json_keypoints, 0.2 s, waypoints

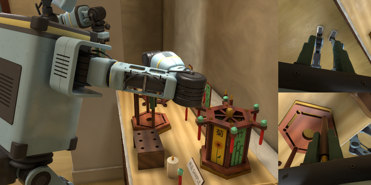R 361 -276 158, 0 0 -100, -96 -26 0, 14. L 429 132 305, -1 0 -100, 0 -100 0, 34. Base. Camera -462 -937 683, 68 61 -40, 66 -75 -3
{"right": {"points": [360.8, -276.0, 277.8, 377.1, -271.8, 157.7, 344.4, -280.7, 157.8]}, "left": {"points": [430.2, 132.0, 425.0, 429.0, 105.1, 305.0, 428.9, 159.0, 305.0]}, "base": [0.0, 0.0, 0.000]}

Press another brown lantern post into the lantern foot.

{"right": {"points": [361.7, -277.0, 261.4, 371.0, -274.1, 141.4, 351.3, -279.4, 141.4]}, "left": {"points": [429.7, 131.5, 424.6, 429.7, 104.6, 304.6, 429.6, 158.5, 304.6]}, "base": [-0.3, 0.4, 0.000]}
